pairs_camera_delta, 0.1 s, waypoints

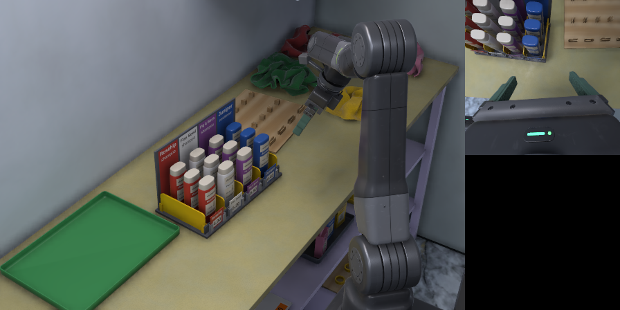R 191 -94 1856, -38 63 67, 43 -52 74, 110. Base. Camera 1212, 0 -82 -58

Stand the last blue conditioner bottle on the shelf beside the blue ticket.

done
